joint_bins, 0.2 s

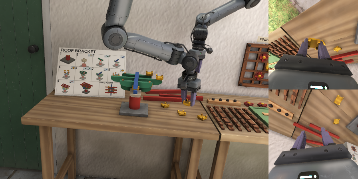R joints 42 70 -92 125 -54 -39 126, 223 -302 211, 0 1 -100, -11 99 1, 53. L joints 22 8 -108 95 -30 -67 68, 49 -97 116, 6 -20 -98, 95 32 -1, 36. Torso joints 774. Base. Camera -670 707 508, 79 -53 -32, -54 -84 7

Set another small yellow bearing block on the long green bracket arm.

128 128 128 128 128 128 128 143 108 142 158 159 106 96 132 1 128 128 128 128
